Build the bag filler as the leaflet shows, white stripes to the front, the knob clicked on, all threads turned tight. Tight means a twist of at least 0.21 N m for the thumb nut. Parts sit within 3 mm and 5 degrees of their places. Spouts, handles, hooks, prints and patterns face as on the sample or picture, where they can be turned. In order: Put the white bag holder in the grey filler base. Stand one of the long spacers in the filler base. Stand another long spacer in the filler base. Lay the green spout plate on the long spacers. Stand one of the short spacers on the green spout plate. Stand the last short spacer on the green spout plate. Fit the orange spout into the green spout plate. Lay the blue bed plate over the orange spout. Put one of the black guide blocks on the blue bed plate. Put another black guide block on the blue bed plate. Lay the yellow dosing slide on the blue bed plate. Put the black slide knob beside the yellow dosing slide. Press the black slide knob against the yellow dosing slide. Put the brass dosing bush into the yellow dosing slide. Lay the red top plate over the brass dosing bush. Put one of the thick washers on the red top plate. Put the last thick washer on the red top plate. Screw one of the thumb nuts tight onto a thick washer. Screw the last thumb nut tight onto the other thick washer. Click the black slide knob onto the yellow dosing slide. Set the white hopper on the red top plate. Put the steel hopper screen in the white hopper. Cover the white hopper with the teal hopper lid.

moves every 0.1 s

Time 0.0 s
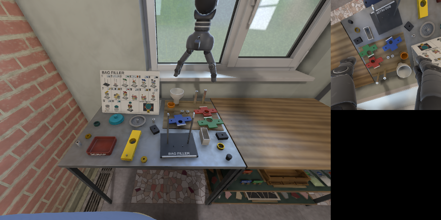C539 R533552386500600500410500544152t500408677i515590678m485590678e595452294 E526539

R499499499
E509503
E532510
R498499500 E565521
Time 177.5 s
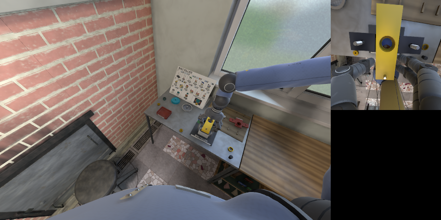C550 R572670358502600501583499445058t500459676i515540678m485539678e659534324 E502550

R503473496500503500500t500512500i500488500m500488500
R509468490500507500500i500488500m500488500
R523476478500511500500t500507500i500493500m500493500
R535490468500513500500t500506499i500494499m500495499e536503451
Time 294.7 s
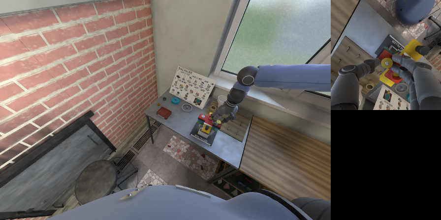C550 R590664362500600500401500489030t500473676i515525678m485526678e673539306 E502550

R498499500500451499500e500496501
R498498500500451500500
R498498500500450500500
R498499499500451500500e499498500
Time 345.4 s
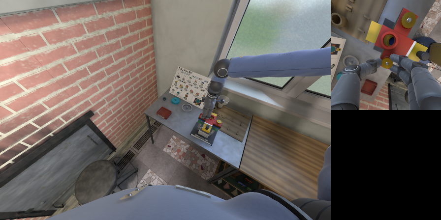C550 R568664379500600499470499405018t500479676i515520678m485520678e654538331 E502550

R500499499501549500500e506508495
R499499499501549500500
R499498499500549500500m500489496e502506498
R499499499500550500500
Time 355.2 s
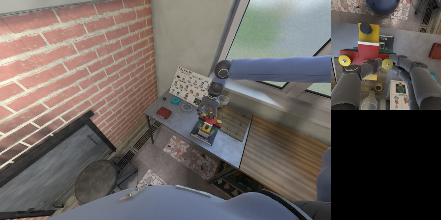C550 R568664377500600500421500561015t500481675i515517677m485521678e657546329 E502550

R498498501501549500500
R498498501501550500500e502504498
R499498501500550500500
R499498501500550500500
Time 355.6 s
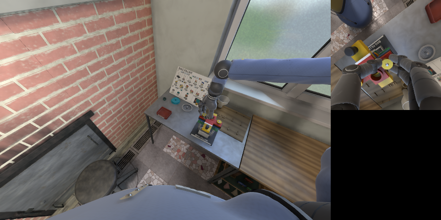C550 R568664377500600500480500598015t500481675i515517677m485521678e657548328 E502550

R499498501500541500500t500522490i500483493m500481493e503504498
R500498500500521500500t500502500i500498500m500498500
Rt500499500i500501500m500501500
R500498499500501500500t500498500i500503500m500503500
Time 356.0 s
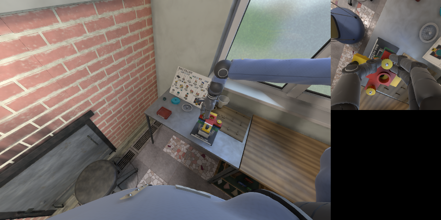C550 R568664377500600500518500598019t500478677i515518678m485522678e657548328 E502550

Rt500498499i500504499m500504499
Rt500497499
Ri500503500m500503500
Rm500501500
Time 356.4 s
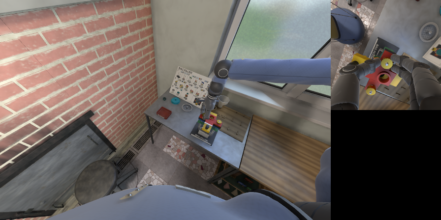C550 R568664377500600500518500598026t500475676i515522677m485525677e657548328 E502550

R500498499500490500500t500501500i500502500
R500498499500472500500t500501500i500501500
R500499500500457499500
R500499500501451499500t500498501i500502501e500494500
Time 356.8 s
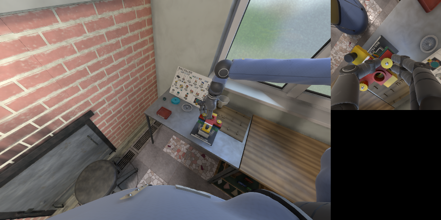C550 R568664377500600500483500599027t500476675i515523677m485526678e657548328 E502550

R500499500500450500500
R499498500500450500500
R499499499500451500500t500499500i500501500e499495500
R499498500500451500500t500499500i500501500
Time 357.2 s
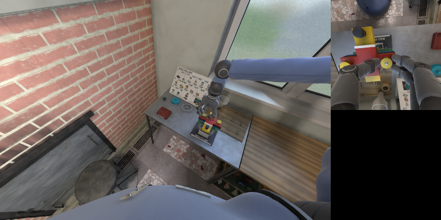C550 R568664377500600500421500562029t500474676i515525678m485526678e657545328 E502550

R500498500500451499500
R500499500500450499500e499496501
R499499500500451500500t500498501
R498499501500451500500t500497501
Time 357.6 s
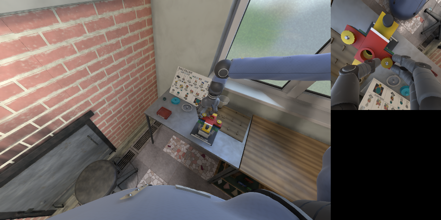C550 R569664378500600500400500495029t500474676i515526678m485526678e656543329 E502550

R498499500500451500500e500495500
R498498500501451500500t500499500
R498498500501451500500e499493500
R497498500500450499500
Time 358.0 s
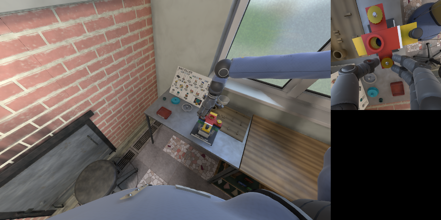C550 R568664378500600500422500437031t500472677i515526678m485526678e656539329 E502550

R497498499500450499500
R498499499500451500500e498495501
R498499499500451500500
R498498499500450500500
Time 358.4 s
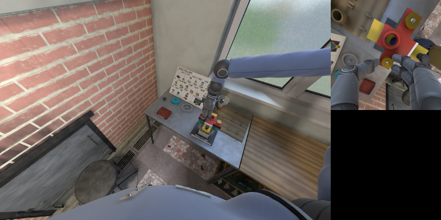C550 R568664379500600500493500400031t500472677i515526678m485526678e654537331 E502550

R497499498500450500500e498495501
R497498498501451500500
R498498498501451500500
R498499498500450499500e497494502
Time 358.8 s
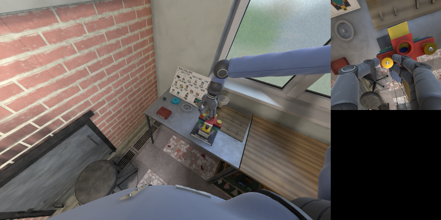C550 R567664378500600500554500416031t500472677i515526678m485526678e653534331 E502550

R498499498500451499500
R498498498500452500500e497492501
R499498498500451500500
R500498498500450500500
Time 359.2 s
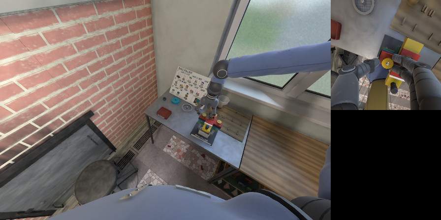C550 R567664378500600500596500472031t500472677i515526678m485526678e652530332 E502550

R500499498500451500500e500495499
R500499498500451500500
R499499497500451499500
R499498498500450500500m500501501e498492500
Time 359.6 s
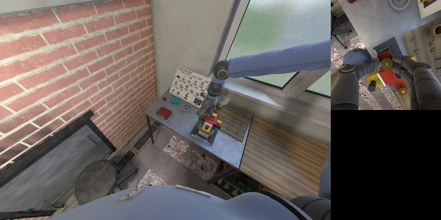C550 R567664377500600500586500550031t500472677i515526678m485525677e651528332 E502550

R499498498500456500500t500505500i500495500m500496501
R500498499500474500500
Rt500505500i500495500m500495500
Rt500505500i500495500m500494500
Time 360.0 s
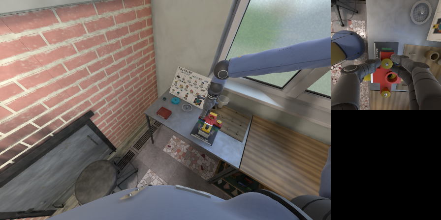C550 R568664377500600500559500581023t500476677i515521678m485523679e650525332 E502550

Rt500501500i500495500m500499500
Rt500503499i500498499m500497499
Rt500519492i500487495m500485494
Rt500533483i500476489m500474488
Rt500539477i500470485m500468485
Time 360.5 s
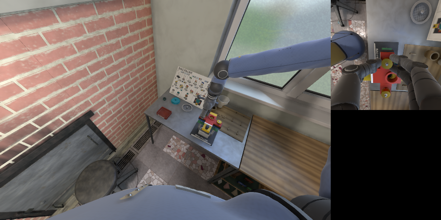C550 R567664377500600500559500581017t500479676i515518677m485520678e650525332 E502550

Rt500538478i500471486
hold
hold
R499498499500519500500
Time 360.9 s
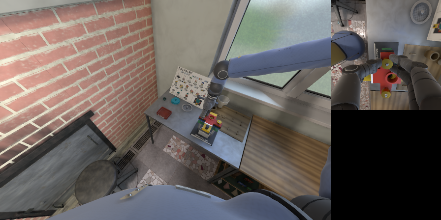C550 R567664377500600500561500579016t500480675i515517677m485520677e650525332 E502550

R499498499500539500500
R498498499500549500500e504507498
R498498499500549500500
R498498499500549500500
